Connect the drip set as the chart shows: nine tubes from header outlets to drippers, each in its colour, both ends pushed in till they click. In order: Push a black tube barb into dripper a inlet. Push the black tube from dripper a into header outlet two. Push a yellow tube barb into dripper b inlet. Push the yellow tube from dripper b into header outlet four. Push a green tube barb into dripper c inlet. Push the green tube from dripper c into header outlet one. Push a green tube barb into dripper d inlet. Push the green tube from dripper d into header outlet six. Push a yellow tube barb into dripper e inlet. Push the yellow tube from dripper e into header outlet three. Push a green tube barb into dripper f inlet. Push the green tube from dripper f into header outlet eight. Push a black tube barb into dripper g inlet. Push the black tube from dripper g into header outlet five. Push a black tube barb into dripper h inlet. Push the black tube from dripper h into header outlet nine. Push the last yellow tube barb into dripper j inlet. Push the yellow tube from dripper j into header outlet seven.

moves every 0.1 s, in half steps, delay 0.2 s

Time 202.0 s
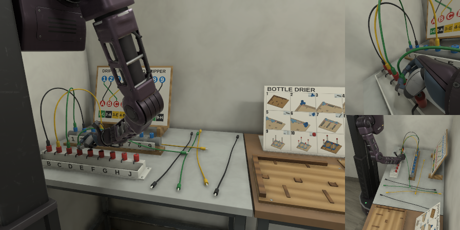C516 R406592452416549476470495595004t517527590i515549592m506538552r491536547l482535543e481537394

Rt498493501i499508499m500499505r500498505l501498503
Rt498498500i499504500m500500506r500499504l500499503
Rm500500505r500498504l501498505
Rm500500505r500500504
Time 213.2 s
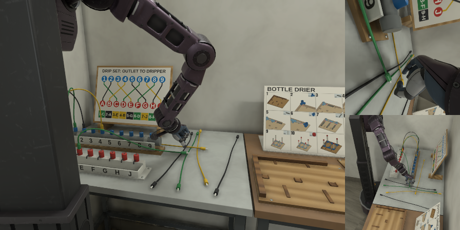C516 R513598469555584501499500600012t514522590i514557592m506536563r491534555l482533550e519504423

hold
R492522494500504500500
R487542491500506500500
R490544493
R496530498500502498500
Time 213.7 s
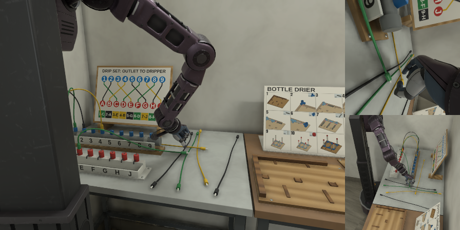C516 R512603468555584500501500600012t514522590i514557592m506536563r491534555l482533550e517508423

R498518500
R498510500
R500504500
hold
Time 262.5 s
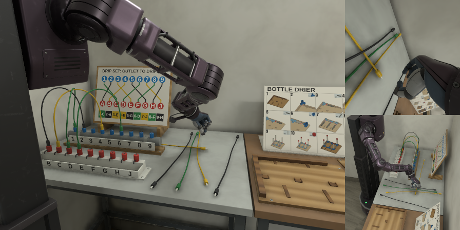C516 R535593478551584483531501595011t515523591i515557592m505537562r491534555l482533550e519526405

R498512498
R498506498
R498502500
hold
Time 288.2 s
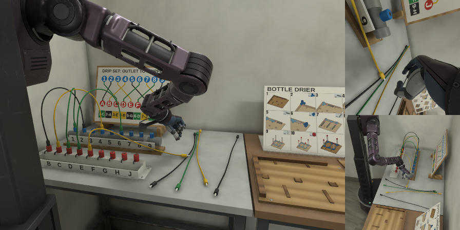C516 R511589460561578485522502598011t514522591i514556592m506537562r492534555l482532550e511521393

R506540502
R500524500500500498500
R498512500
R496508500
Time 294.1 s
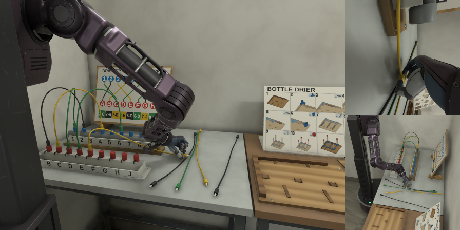C516 R512608461565574485523500597004t515527591i515551592m506536563r492533555l482533550e501535394

Rt500503498i501495497m500500499r499501499l500500499
Rt501509495i502490494m500500497r500500498l501500498
Rt501513493i502488492r500500497
Ri502489494m500500497l501500498
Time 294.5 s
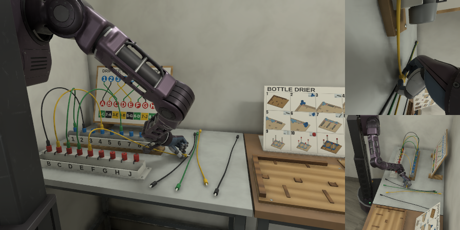C516 R512608461565574485523500597003t515528590i516549591m506537561r492534554l482533549e501535394

Rt502513494i500488493m500500497r500500498l501500498
Rt503510496i496491495r500500498l500500498
Rt504508497m500500497r500500498l500500498
Rt504504499i499494497r500500498l500500498
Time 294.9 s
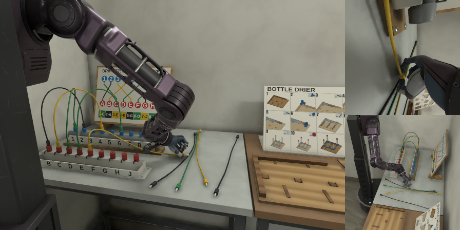C516 R512608461565574485523500597001t513529589i518549592m506537558r492533551l483533546e501535394

Rm500500497r500500498
Rr500501498l500501498
Rm500500498
R498498502
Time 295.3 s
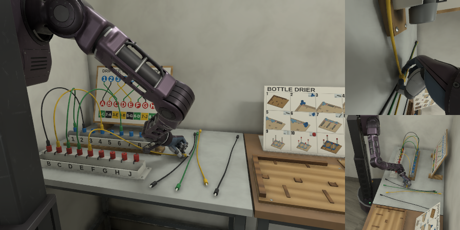C516 R512608461565574485523500597002t516528590i516549592m506537554r492534549l482533544e501535394

hold
Ri500495497m500501499r499501499l500501500
hold
hold
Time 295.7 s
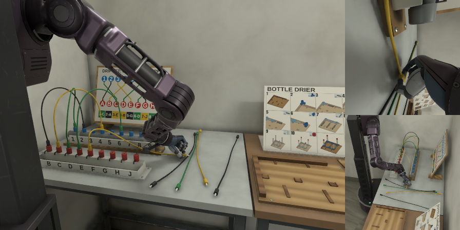C516 R512608461565574485523500597003t516528590i516548592m506537553r492534548l482534543e501535394

R492478502500498502500
R486454507498496506500e526468502
R477432515495492512500e537452508
R467420524489488517500t501508496i501494497r500501499e537444514
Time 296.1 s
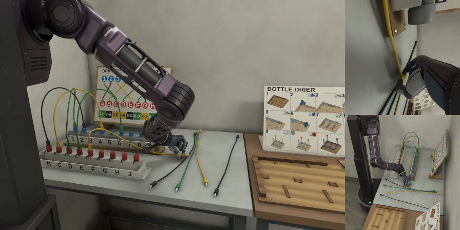C516 R511605461564575485522500598003t516528590i515548591m506538553r491535548l482535543e503532394

R458410529487484523500t501509496i502493497
R452402533486482527500t501510495i502491496
R450400535486480527500t501511494i502490494
R450398537484480527500t501512493i501488493
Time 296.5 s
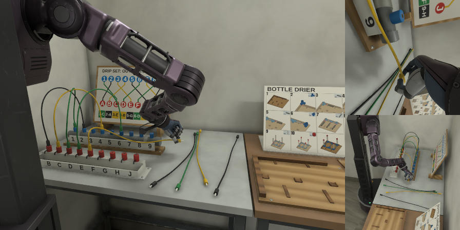C516 R503586467554583485510511599003t516528590i517549592m506538553r491536547l482535543e510520397

R448398537484480529500t501513493
R448398537484480529500e510458537
R444406539486480529500l500500499e505460546
R443410544486480531500e499460554
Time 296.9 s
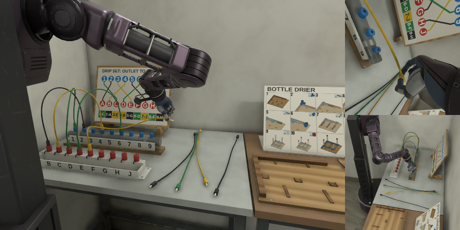C516 R492566474539590482493522597002t516528590i517548592m506538553r491536547l482535543e513511404

R439420546484480531500e490470561
R433426550484480531500e482476569
R431432552484480531500t502511495i500490494e476474574
R431434552484478531500t501507497i499493496e474466572
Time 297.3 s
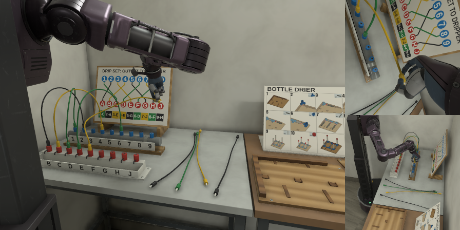C516 R479549483522595476473529592002t516528590i517548592m506538553r491536547l482535542e512505416

R431436552484478531500t501505498i499495498e468458574
R431436550486480531500e464454572
R431436550486480531500e460450569
R429436550484478531500i501495497e450446571
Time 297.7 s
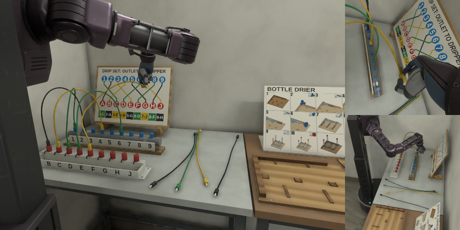C516 R466538493508595468455532584003t516528590i515549592m506538553r491536547l482535542e505497432

R429438550484478531500e442442570
R435442546486482529500t500506497i501494497e440442564
R458462529493490518500t500508496i501493496e460462538
R483484509t501509495i502492495
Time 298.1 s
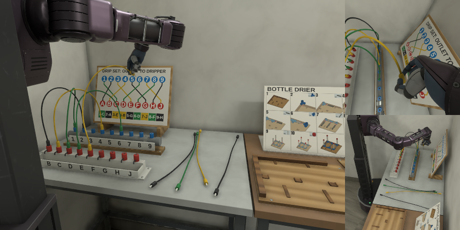C516 R450523504492589456435528570003t516528590i515549592m506538553r491536547l482535542e493485446

Rt501510495i502491495
R502498496500500500500i502490495
Rt500506498i501494498
hold
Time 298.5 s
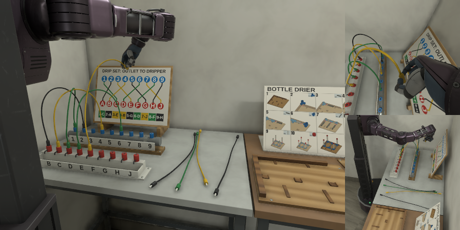C516 R449521506489589455433527569002t517528590i516548591m506538553r491536547l482535542e491484448

hold
Ri500494497
R498500494
hold
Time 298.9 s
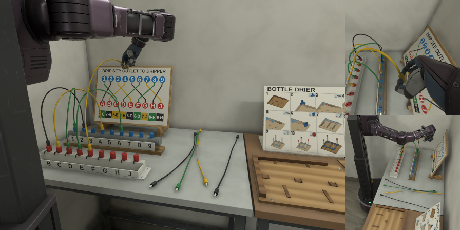C516 R448521506489589455433527569003t516528590i516549592m506538553r491536547l482535542e491483448

hold
R498498496
hold
hold
R500498496 B500500501
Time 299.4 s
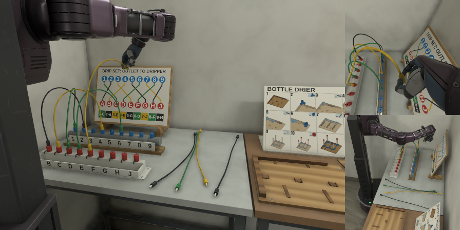C516 R448521505489589455433527569003t516528590i515548592m506538553r491536547l482535542e492484448

R504498494500502500500 B501500503
R507498490 B502499506
R513498485500504500500 B503499509
R519500481500506500500 B504498512
R523500477500506500500 B506498515
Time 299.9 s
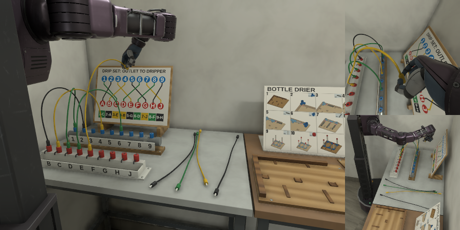C516 R448521505489589455433527569003t516528590i515548592m506538553r491536547l482535542e493484448

R526498474500506500500 B507498517
R530498472500508500500 B507498519
R532500470500508500500 B507497521
R534500466500508500500 B508497523
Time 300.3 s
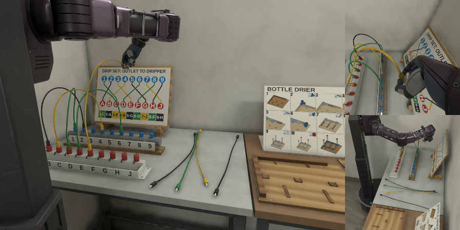C516 R449521505489589455433527569003t516528590i515548592m506538553r491536547l482535542e496484449

R538498466500510500500 B509497523
R538498466498510500500 B509497524
R536498466498510500500 B508497524
R536498466500510500500 B508497523
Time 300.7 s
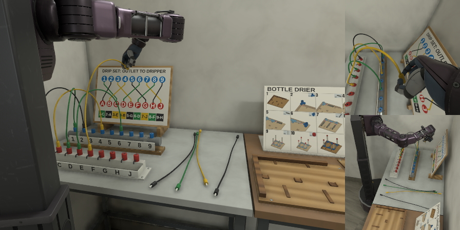C516 R449521505489589455433527569003t516528590i515548592m506538553r491536547l482535542e500484451

R536498466500508500500 B508497522
R534498468500508500500 B508497521
R528500472500508500500 B507498520
R524500474500506500500t499506497 B506498518
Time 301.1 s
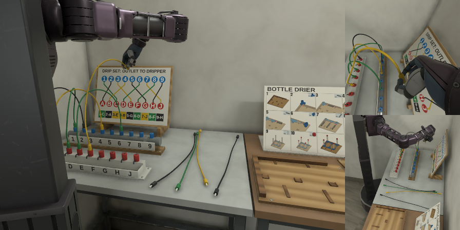C516 R449521505489589455433526569003t516528590i515548592m506538553r491536547l482535542e503484452

R521498477498506500500 B505498515
R519498481 B505498512
R515498485500504500500 B504499509
R507500490 B502499506
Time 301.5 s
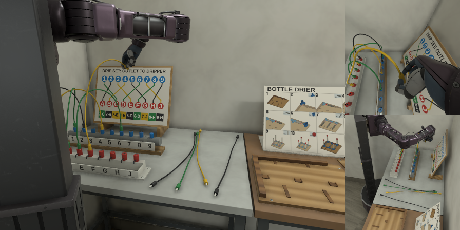C516 R449521505489589455433527569003t515528590i515549592m506538553r491536547l482535542e504484453

R502498494 B501500503
R500498496
hold
hold
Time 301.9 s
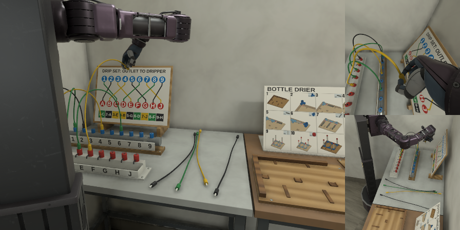C516 R449521505489589455433526569003t515528590i515549592m506538553r491536547l482535542e504484453

R468502500495492510500
R438506502487484523500
R424510505486480527500
R422510507486480527500
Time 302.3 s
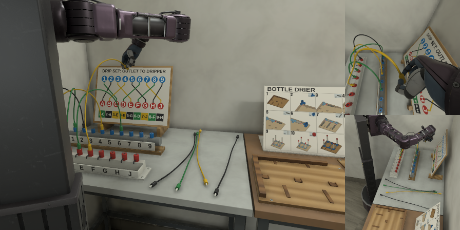C516 R445521505486587453429525566003t515528590i515549592m506538553r491536547l482535542e502485457

R424510505486480527500
R426510503486482527500
R428516500486482527500
R432526498487484525500
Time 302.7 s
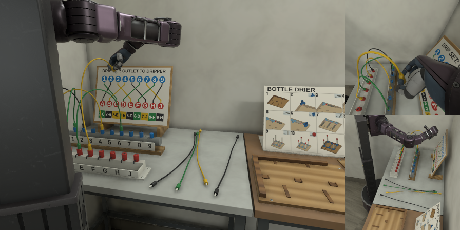C516 R427524506477576439415515551003t515528590i515549592m506538553r491536547l482535542e493490466

R443546493489488521500
R455562489493490514500t501507497i502493496e471536514
R467582482495492510500t501508497i502492496e476538507
R473594480496496506500t501509496i502491495
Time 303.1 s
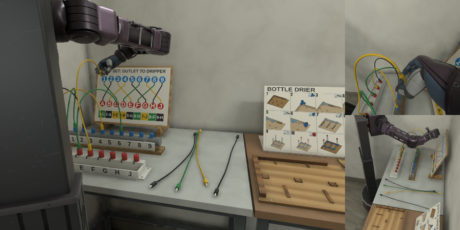C516 R416531506473568432409506542003t515528590i515549592m506538553r491536547l482535542e485498472

R477602477498498506500t501510495i501490494
R479602479498496506500t502512494i501489493
R481598479t502513493i501488492
R481592479498498502500i502487492
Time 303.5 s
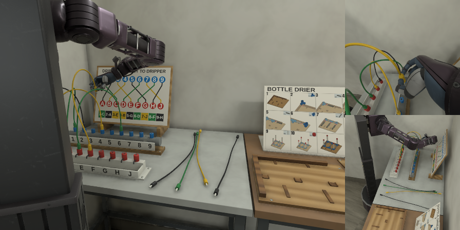C516 R411550502472564429408502538002t515528590i516548592m506538553r491536547l482535542e479509472

R485584477500498502500e474540496
R489578477
R493566478
R495554478500500500500
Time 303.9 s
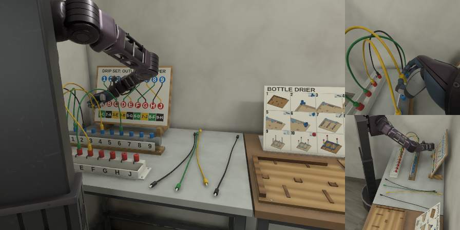C516 R407569498472563427407500536002t515528590i517548592m506538553r491536547l482535542e474518471

R495534486t501509496i500491495
R498518494t501506498i499494497
R498510498
R498506498
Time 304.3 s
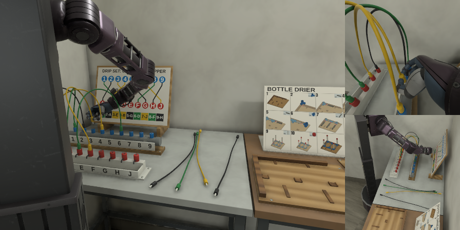C516 R406579495472562427407500536002t515528590i516548592m506538553r491536547l482535542e471523470

R498504498
hold
hold
hold
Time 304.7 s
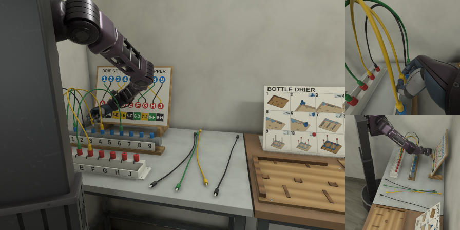C516 R406581495472563427407500536003t515528591i515548592m506538553r491536547l482535542e470523470

hold
hold
R500498500
hold
R498498500
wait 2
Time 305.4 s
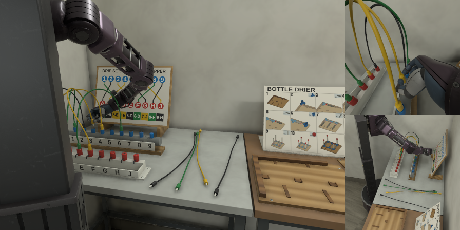C516 R406581495472563427407500536003t515528591i515548592m506538553r491536547l482535542e470523470

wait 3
R500506498491494511500
R500510498483490519500
R496512498487492515500t501507497
R498514496494496506500t501509496i502492495
